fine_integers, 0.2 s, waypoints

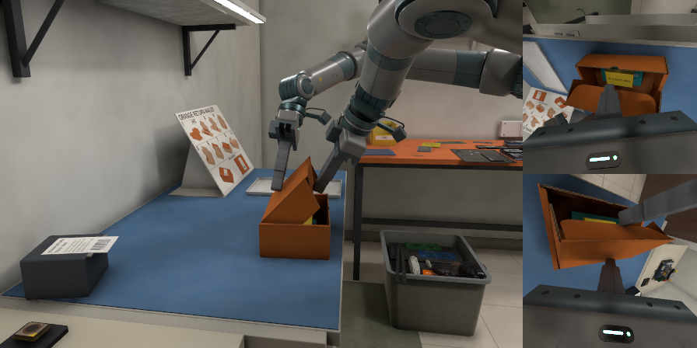R 701 13 124, 12 54 -83, -5 84 54, 0. L 602 24 129, 43 -32 -84, -5 92 -38, 0. Base. Camera 562 947 374, 18 -96 -23, -98 -18 -2
70126,1320,12405,-178,28911,8469,0,60228,2446,12881,-1866,26564,-5039,0,0,0,0

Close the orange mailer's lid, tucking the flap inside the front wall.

69136,1235,10736,-164,28994,8395,0,58351,2282,9604,-1754,26502,-4994,1,-7,11,4
